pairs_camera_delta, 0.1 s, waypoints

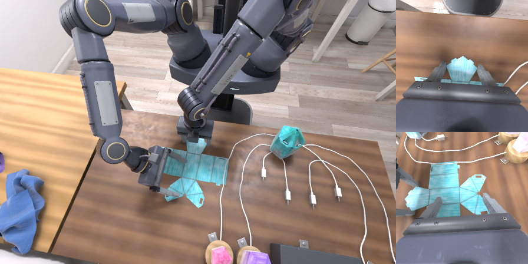R -61 143 617, 71 45 55, -19 87 -46, 100. L -6 32 700, 2 47 88, 98 16 -11, 77. Base. Camera 642, -2 -48 -88

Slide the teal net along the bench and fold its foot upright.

R: position x=-16 y=+0 z=+12 rotation rx=+0.1 ry=+0.1 rz=-0.9 | L: position x=-25 y=-6 z=+6 rotation rx=+0.0 ry=-0.3 rz=-0.9 grip=-4 | base forward=+0 left=+0 turn_left=+0.0
